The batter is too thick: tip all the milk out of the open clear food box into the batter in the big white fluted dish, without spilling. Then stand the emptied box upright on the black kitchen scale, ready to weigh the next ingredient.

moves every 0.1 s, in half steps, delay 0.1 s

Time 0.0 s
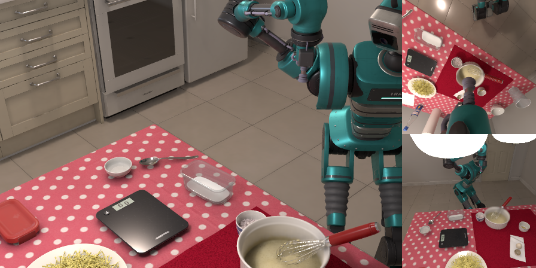C533 R553656557500600500600500494040e518636613

hold
R504502497497502494500
R509504495494506487500
R515506490490512475500
R520510485487518466500
R522510485485524454500
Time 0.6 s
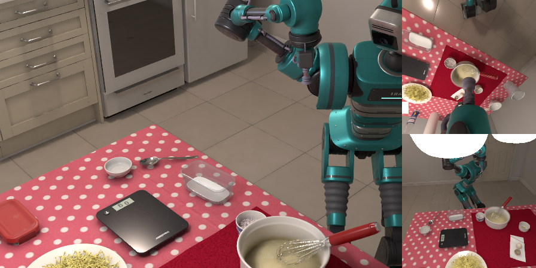C533 R556658555517598492597482486040e515641614

R524506482488528445500
R522504483491532441500
R518500485495534440500
R512496488501534439500
R508494489505534441500
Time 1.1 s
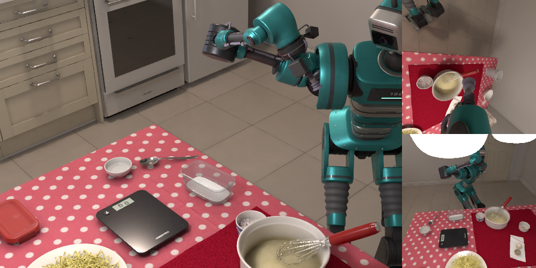C533 R562658551561575473565434462040e505661616

R504494489507536440500
R498492488509534440500
R490490489511534442500
R487492492515532441500
R482494491517532441500
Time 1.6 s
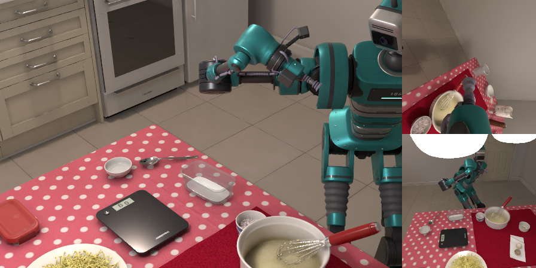C533 R560656548581537455505419442040e502688615

R476494491517532441500
R471496492519530440500
R465500493519528440500
R461502496519528440500
R459504496519528440500
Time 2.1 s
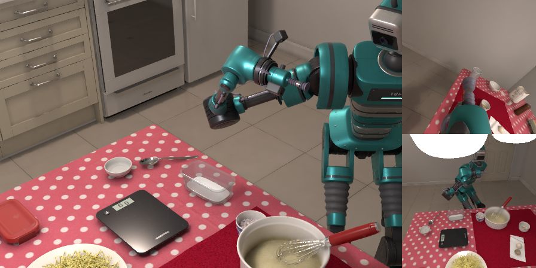C533 R552655546576500435445445437040e507713615

R455508497519528440500
R451512499519528440500
R448514504517528441500e528542548
R444518506515528439500
R441524509513528437500
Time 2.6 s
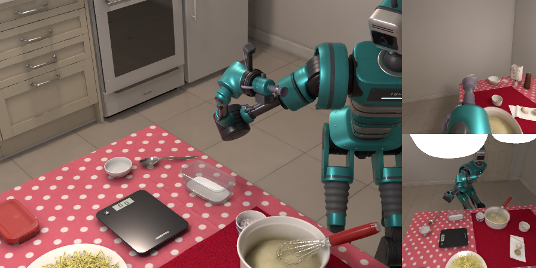C533 R537659546547476415413498452040e515727626

R437528513511530440500
R436532518509530440500
R435538524507532438500
R436542530505532441500
R436544534502532443500
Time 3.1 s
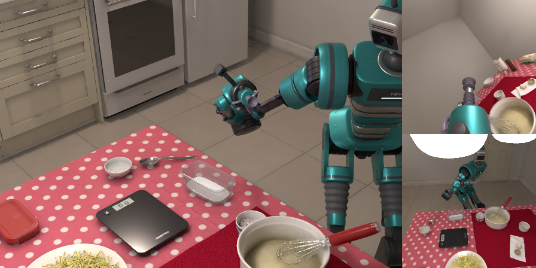C533 R520669552503468405418553480040e526731646

R439548539498532448500
R448548544495532454500e546492566
R449552552492532459500e574550519
R445562563490536459500e601588489
R452568570490538461500e615582487
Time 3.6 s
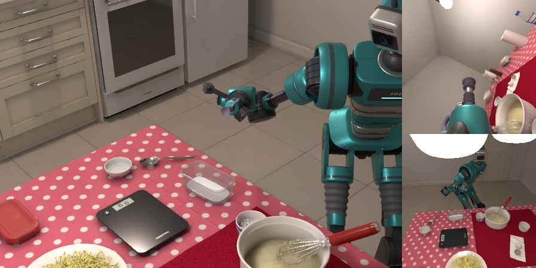C533 R504683566459470414445583497040e544738659

R463570574489536469500e615554497
R473574575493530479500
R485578573496526484500
R495572563500520490500
R503560550503512493500
